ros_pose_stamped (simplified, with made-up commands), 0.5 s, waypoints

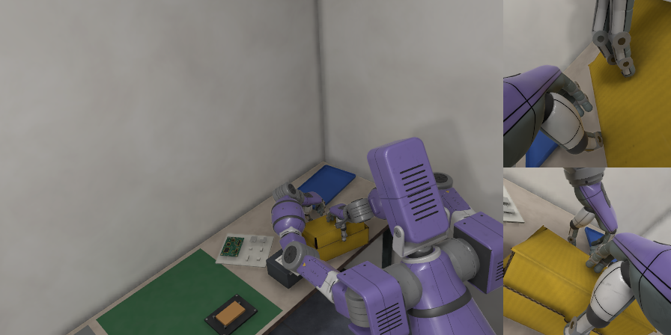R 541 -8 109, 17 0 -98, 98 -4 17, 86, tips 15 -4 124, 21 97 125, 4 97 125, -13 97 122. L 675 6 82, 13 -13 -98, -12 98 -14, 35, tips 20 -23 124, 21 -73 126, 4 -73 125, -12 -73 122. Base. Camera -607 688 1291, 79 -28 -55, -41 -90 -13
right_pose: {position: {x: 0.5411, y: -0.0084, z: 0.1094}, orientation: {x: 0.718, y: 0.690, z: 0.062, w: 0.062}}
right_gripper: {position: 0.0862}
right_thumb: {thumb_x: 0.0153, thumb_y: -0.0042, thumb_z: 0.1241}
right_index: {index_x: 0.0212, index_y: 0.0972, index_z: 0.1254}
right_middle: {middle_x: 0.0041, middle_y: 0.0970, middle_z: 0.1249}
right_ring: {ring_x: -0.0127, ring_y: 0.0971, ring_z: 0.1217}
left_pose: {position: {x: 0.6755, y: 0.0060, z: 0.0819}, orientation: {x: -0.064, y: 0.994, z: -0.068, w: 0.059}}
left_gripper: {position: 0.0354}
left_thumb: {thumb_x: 0.0202, thumb_y: -0.0228, thumb_z: 0.1240}
left_index: {index_x: 0.0206, index_y: -0.0731, index_z: 0.1255}
left_middle: {middle_x: 0.0040, middle_y: -0.0732, middle_z: 0.1251}
left_ring: {ring_x: -0.0123, ring_y: -0.0733, ring_z: 0.1218}
base: {forward: 0.0000, left: 0.0000, turn_left: 0.000}

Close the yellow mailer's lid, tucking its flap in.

right_pose: {position: {x: 0.5305, y: -0.0078, z: 0.0914}, orientation: {x: 0.721, y: 0.693, z: 0.020, w: 0.019}}
right_gripper: {position: 0.0905}
right_thumb: {thumb_x: 0.0154, thumb_y: -0.0055, thumb_z: 0.1240}
right_index: {index_x: 0.0212, index_y: 0.1002, index_z: 0.1252}
right_middle: {middle_x: 0.0042, middle_y: 0.0994, middle_z: 0.1250}
right_ring: {ring_x: -0.0127, ring_y: 0.0998, ring_z: 0.1217}
left_pose: {position: {x: 0.6617, y: 0.0325, z: 0.1215}, orientation: {x: -0.187, y: 0.971, z: -0.101, w: 0.108}}
left_gripper: {position: 0.0461}
left_thumb: {thumb_x: 0.0156, thumb_y: -0.0163, thumb_z: 0.1245}
left_index: {index_x: 0.0206, index_y: -0.0775, index_z: 0.1255}
left_middle: {middle_x: 0.0040, middle_y: -0.0779, middle_z: 0.1258}
left_ring: {ring_x: -0.0123, ring_y: -0.0779, ring_z: 0.1218}
base: {forward: 0.0001, left: 0.0001, turn_left: 0.000}
